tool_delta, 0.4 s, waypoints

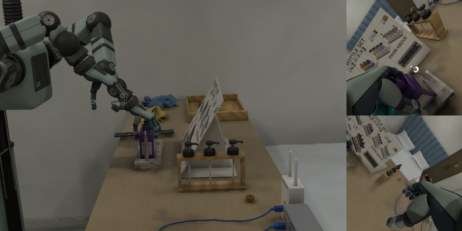R -197 296 1256, -1 100 1, 100 1 2, 65, tips 13 1 104, 18 78 105, 3 78 105, -10 78 102. L -120 491 1586, -1 100 1, -100 -1 2, 59, tips 12 -4 104, 17 -76 105, 3 -76 105, -11 -75 102. Base. Camera 603, -1 26 97, 100 5 0

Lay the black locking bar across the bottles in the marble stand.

R499500500500500499501t500500500i500500500m500500500r500500500 L500500480500500500495t500499499i500503500m500503500r500502500 B500500500
